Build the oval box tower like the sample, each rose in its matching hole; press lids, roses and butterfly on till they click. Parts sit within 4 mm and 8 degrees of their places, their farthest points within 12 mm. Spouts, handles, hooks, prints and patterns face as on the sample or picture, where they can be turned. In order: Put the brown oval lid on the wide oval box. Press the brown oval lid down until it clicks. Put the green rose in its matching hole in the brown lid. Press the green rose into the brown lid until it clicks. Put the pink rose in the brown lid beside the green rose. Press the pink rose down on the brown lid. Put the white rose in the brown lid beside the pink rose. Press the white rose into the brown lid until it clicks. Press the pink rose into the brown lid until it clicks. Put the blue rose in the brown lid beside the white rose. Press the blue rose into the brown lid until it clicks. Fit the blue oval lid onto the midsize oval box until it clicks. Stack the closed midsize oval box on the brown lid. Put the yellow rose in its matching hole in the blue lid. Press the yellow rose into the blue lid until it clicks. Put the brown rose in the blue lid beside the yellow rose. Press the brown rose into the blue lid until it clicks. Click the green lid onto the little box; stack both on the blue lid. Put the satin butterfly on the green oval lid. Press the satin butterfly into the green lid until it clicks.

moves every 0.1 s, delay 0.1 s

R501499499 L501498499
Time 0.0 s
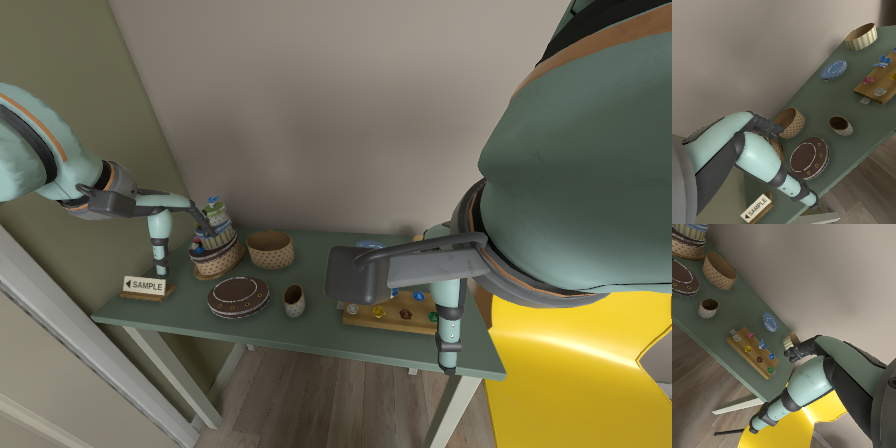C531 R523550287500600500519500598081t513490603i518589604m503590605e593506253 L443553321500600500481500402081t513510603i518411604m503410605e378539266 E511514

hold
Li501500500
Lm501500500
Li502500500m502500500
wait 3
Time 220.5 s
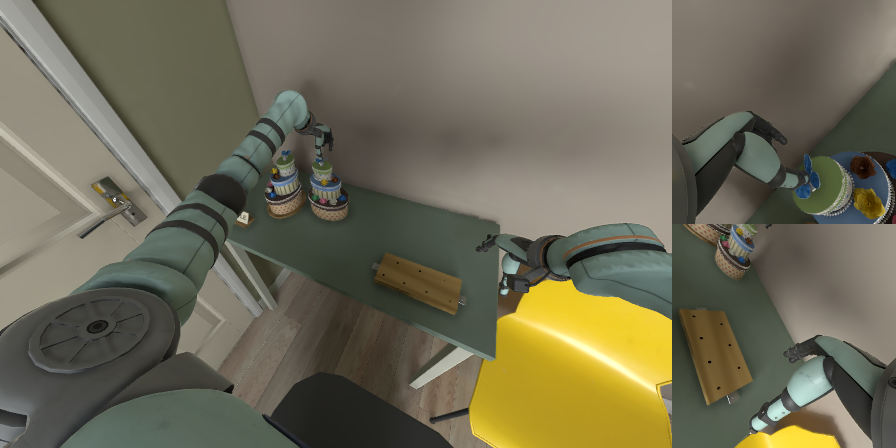C548 R575606309501600501504499600081t513489603i518588605m503589606e625558231 L490599417506600502446505416029t514490605i512433606m505464562e443572332 E527542

L500508499
L500510500
L499512501t501500500
hold
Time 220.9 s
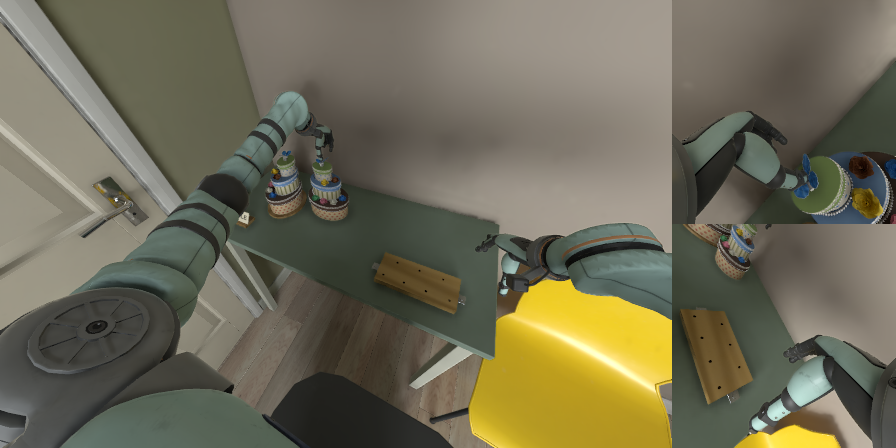C547 R575606309500600501504499600081t513489603i518588605m503589606e625559232 L490600418506600502446505416029t513490605i512433606m505464562e444572333 E527542

L499512501
L499512501t501500500
hold
L499510501
L499501501t501499501
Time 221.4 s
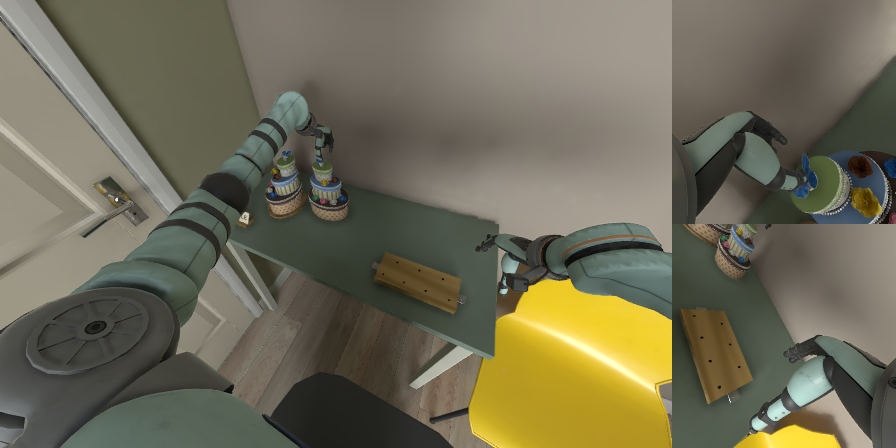C547 R575606310500600501504499600081t513489603i518588605m503589606e625559232 L490600418506600501446504416029t513489604i512433606m505464562e444572334 E527542

L498490501
L495476499
L488466495t499499500
L474470490t499500500
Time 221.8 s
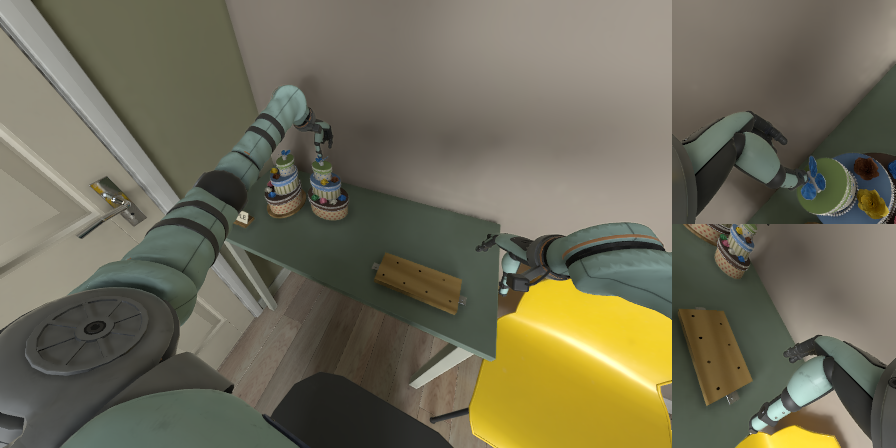C548 R575606309500600500504500600081t513489603i518588605m503589606e625558230 L489595417506600502446504416028t514489605i512433606m505464562e443570332 E527542

L461479487t499503500i500498500
L456486487t499509500i500492500
L458490489t499514500i500487500
L467493491t500517499i500483499
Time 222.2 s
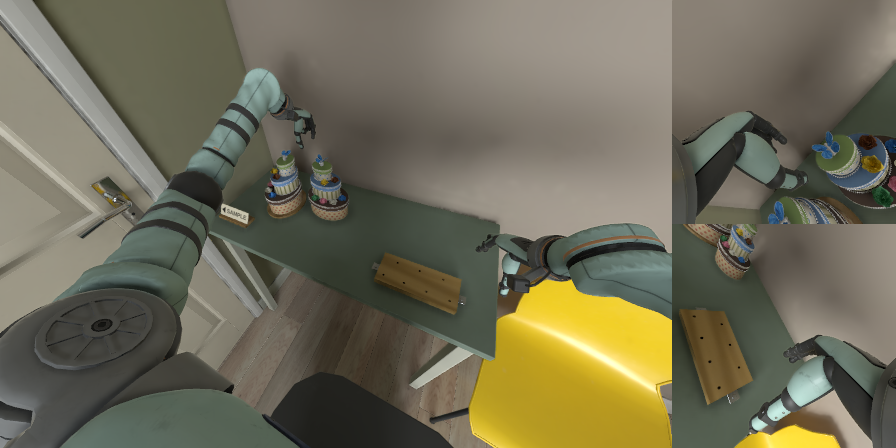C548 R575606309500600501504499600081t513489603i518588605m503589606e625558231 L474586413506600503446506416032t513491605i512430606m505464562e430569331 E527542

L478495493t500515498i500486498
L490496496
L498497498i501497499
hold
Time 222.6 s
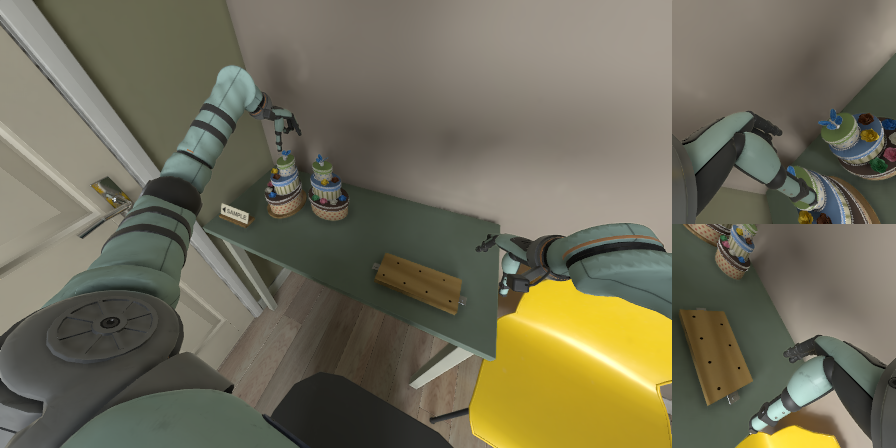C548 R575606309501600501504499600081t513489603i518588605m503589606e626558231 L464584411506600502446506416058t512509604i512413604m505464562e423569328 E527542

hold
hold
hold
L500498498
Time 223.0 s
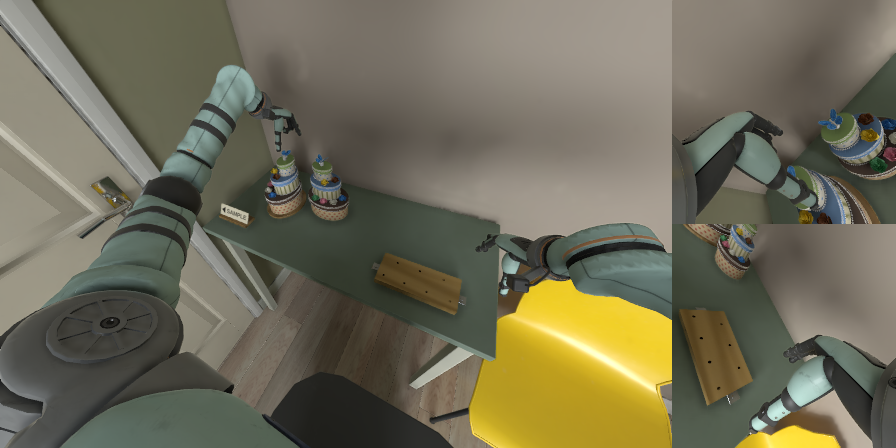C548 R575606309500600501504499600081t513489603i518588605m503589606e625558231 L464584411506600502446505416059t512510603i513413605m505464562e423569328 E527542

hold
hold
hold
hold
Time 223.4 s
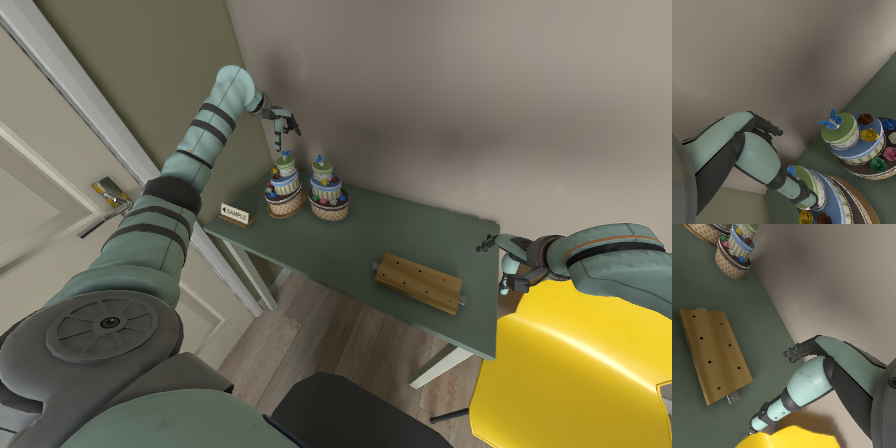C548 R575606309501600501504499600081t513489603i518588605m503589606e625558231 L464584411506600502446505416059t512510603i513413605m505464562e423569328 E527542

hold
hold
hold
hold
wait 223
done
